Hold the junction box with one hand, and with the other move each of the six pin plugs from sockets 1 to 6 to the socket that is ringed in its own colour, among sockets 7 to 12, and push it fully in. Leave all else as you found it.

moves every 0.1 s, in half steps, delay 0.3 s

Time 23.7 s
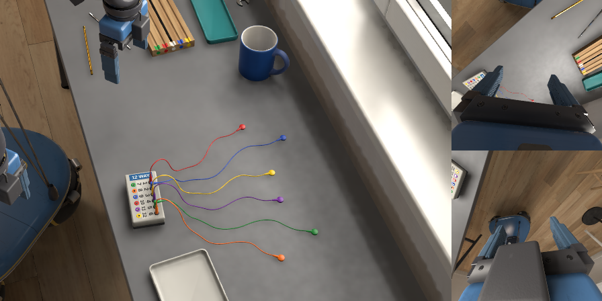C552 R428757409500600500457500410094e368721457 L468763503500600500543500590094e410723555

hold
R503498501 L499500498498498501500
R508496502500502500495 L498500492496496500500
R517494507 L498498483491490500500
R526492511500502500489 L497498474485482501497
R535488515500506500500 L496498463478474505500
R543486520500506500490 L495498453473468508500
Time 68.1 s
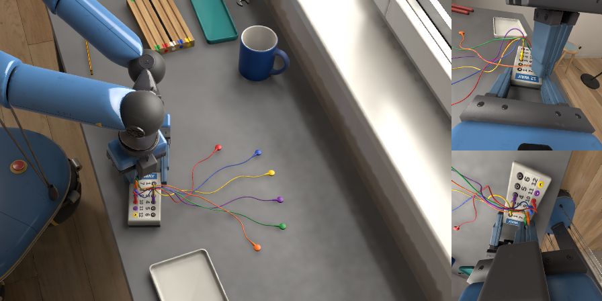C552 R475790456489598517416500446005e404723464 L480796455505539408400500495060e418742553

hold
hold
hold
R504492498
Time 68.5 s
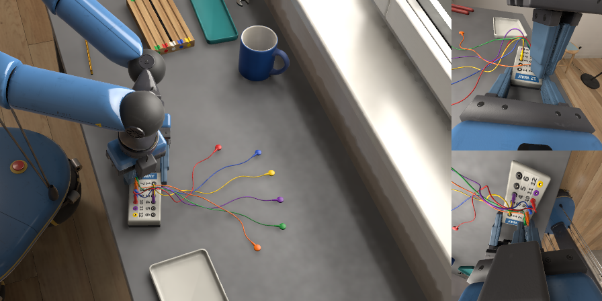C552 R474790456488598517416500446009e404723464 L480796455505539408400500495060e418742553

R504482498
R504468498500502500500
R503460496498504501504
R508462489494516497500
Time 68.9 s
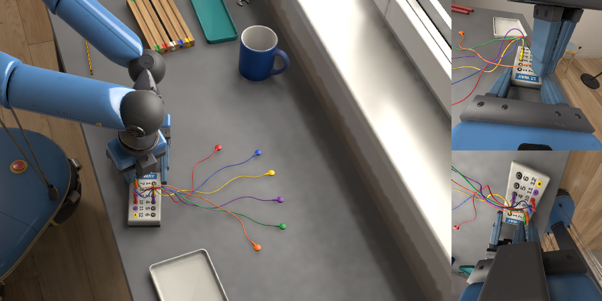C552 R474788456488598517416500446009e404723463 L480796455505539408400500495060e418742553

R512470480487532493500
R518484467483548493500
R524496457481558494500
R525502454482564496500
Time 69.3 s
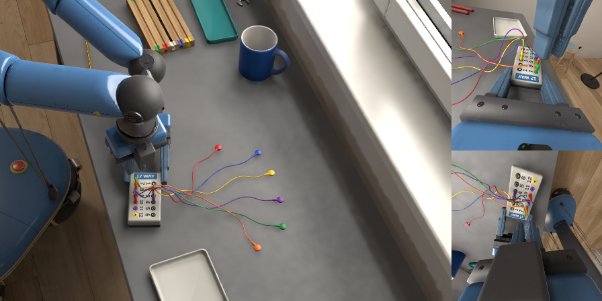C552 R475780454492599514411500454013e403724464 L480796455505539408400500495060e418742553

R525504454486566499500
R523506458491560500503
R518512465497548499500
R514524479499530498500
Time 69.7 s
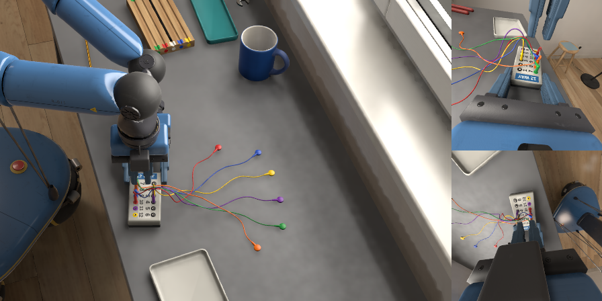C552 R481779444500600501400500504013e404723462 L480796455505539408400500495060e418742553

R508536489500514500494
R504542495
R502542499
R503532501
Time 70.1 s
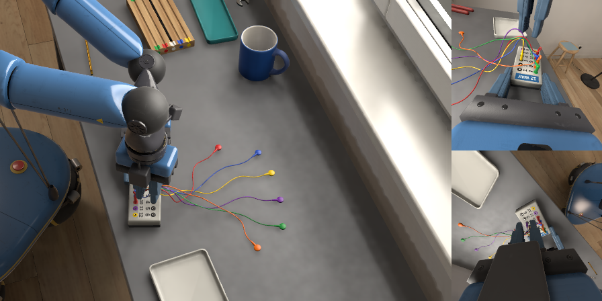C552 R483782439500600500404500529016e406720460 L480796455505539408400500495060e418742553

R503520501
R505512504
R506510511
R506508511
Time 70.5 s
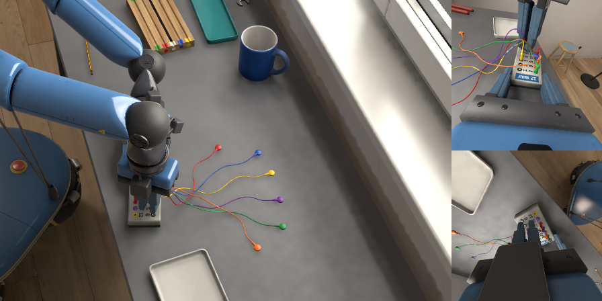C552 R483790439500600500404500529010e408718460 L480796455505539408400500495060e418742553

R504506507500500500490
R503504505
hold
hold
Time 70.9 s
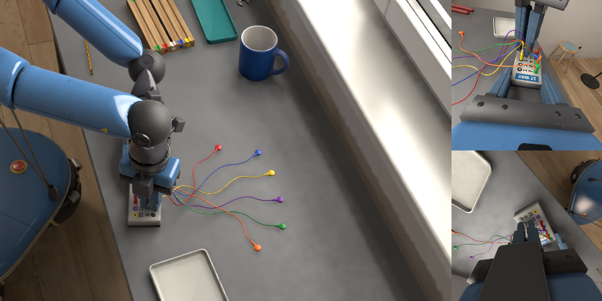C552 R484791441500600500404500529010e408718460 L480796455505539408400500495060e418742553

hold
hold
hold
hold
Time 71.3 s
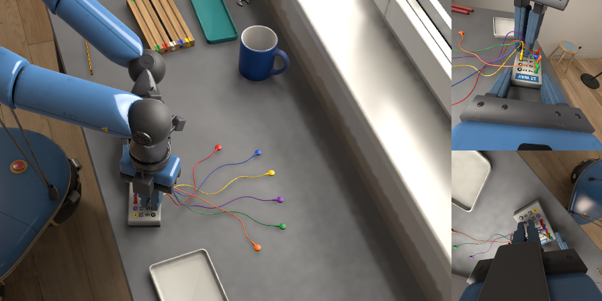C552 R484790441500600500404500529010e408718461 L480796455505539408400500495060e418742553

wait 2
R502502499
R502498499
R502494499
R502488499
R502486499
